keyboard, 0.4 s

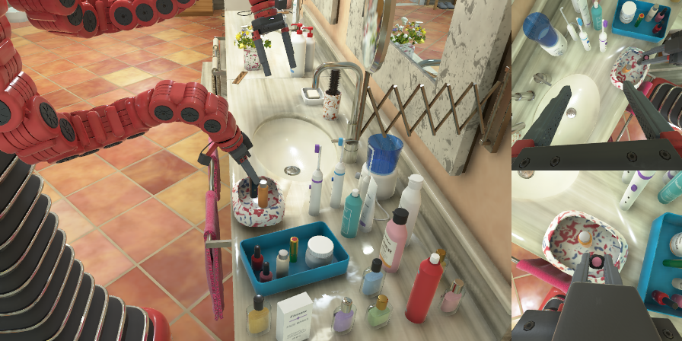R -10 647 901, 38 90 20, 47 0 -88, 20. L 66 411 1085, 28 90 -33, -79 1 -62, 80. Camera 787, 0 57 82, 100 0 0

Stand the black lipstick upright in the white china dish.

R> a1 f45 x4
